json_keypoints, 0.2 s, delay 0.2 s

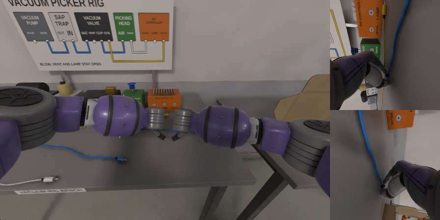R 635 -209 13, -2 -77 -64, 100 -7 5, 9, tips 15 30 124, 16 64 125, 6 44 74, -10 40 66. L 661 169 13, 8 76 -64, -100 7 -4, 10, tips 15 -29 125, 15 -64 125, 6 -44 74, -10 -40 66. Base. Head 0 31. Camera 216 0 376, 86 0 -52, 0 -100 0
{"right": {"points": [637.2, -116.9, 89.8, 619.9, -208.0, 12.2, 649.1, -210.0, 13.6], "thumb": [14.7, 29.5, 124.4], "index": [15.5, 64.0, 125.1], "middle": [6.1, 43.6, 74.3], "ring": [-9.7, 40.2, 66.0]}, "left": {"points": [652.1, 77.4, 90.0, 646.6, 169.9, 12.4, 676.2, 167.9, 13.6], "thumb": [14.9, -29.3, 124.6], "index": [15.5, -64.2, 125.2], "middle": [6.3, -43.7, 74.5], "ring": [-9.9, -40.1, 65.9]}, "base": [0.0, 0.0, 0.000], "head": [0.001, 0.541]}

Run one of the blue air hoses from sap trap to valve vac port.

{"right": {"points": [636.9, -117.5, 87.7, 620.7, -208.5, 10.0, 647.8, -210.4, 11.3], "thumb": [15.3, 31.8, 124.1], "index": [15.5, 62.5, 125.1], "middle": [5.9, 43.5, 73.6], "ring": [-9.8, 40.1, 65.3]}, "left": {"points": [652.1, 77.5, 87.3, 648.5, 169.8, 9.7, 674.7, 167.9, 10.7], "thumb": [15.7, -32.8, 123.9], "index": [15.5, -61.7, 124.7], "middle": [6.2, -43.6, 74.6], "ring": [-9.9, -40.1, 65.8]}, "base": [0.0, 0.3, 0.000]}
